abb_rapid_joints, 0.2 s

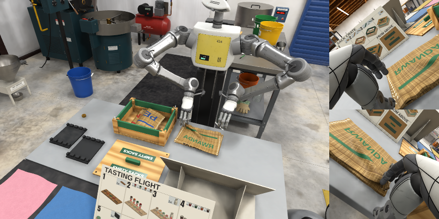R joints 78 39 -114 128 16 -82 126, 526 -45 32, 11 1 -99, 99 5 11, 60, tips 13 18 134, 25 83 135, 7 106 136, -12 106 131. L joints 79 60 -125 132 -14 -74 128, 554 168 85, 38 -4 -93, -92 11 -38, 50, tips 13 -18 134, 25 -84 135, 7 -84 135, -12 -84 132. Torso joints 716. Base. Camera 1598 151 918, -76 -25 -60, -33 94 2
T_ROB_R: MoveAbsJ [78.0,39.0,-113.6,127.6,15.9,-81.5,125.9], vmax, fine, tool0;
T_ROB_R: g_MoveTo 59.8;
T_ROB_R: Set_thumb [13.3,18.2,134.0];
T_ROB_R: Set_index [24.6,82.7,135.0];
T_ROB_R: Set_middle [6.7,105.7,135.9];
T_ROB_R: Set_ring [-11.7,106.3,131.3];
T_ROB_L: MoveAbsJ [79.0,59.8,-125.0,132.1,-14.1,-74.4,128.1], vmax, fine, tool0;
T_ROB_L: g_MoveTo 49.8;
T_ROB_L: Set_thumb [13.2,-17.6,134.0];
T_ROB_L: Set_index [24.7,-83.6,135.2];
T_ROB_L: Set_middle [6.5,-83.7,135.2];
T_ROB_L: Set_ring [-11.7,-84.0,131.7];
Set_torso [715.9];
Set_base [0.0,0.0,0.0];

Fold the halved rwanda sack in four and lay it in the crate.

T_ROB_R: g_MoveTo 60.8;
T_ROB_R: Set_thumb [13.1,18.2,134.0];
T_ROB_R: Set_index [23.7,82.1,134.6];
T_ROB_R: Set_middle [6.6,109.0,135.2];
T_ROB_R: Set_ring [-11.7,109.7,131.1];
T_ROB_L: g_MoveTo 49.6;
T_ROB_L: Set_thumb [13.3,-17.4,134.1];
T_ROB_L: Set_index [24.8,-84.2,135.3];
T_ROB_L: Set_middle [6.5,-84.0,135.7];
Set_base [0.1,-0.2,0.0];
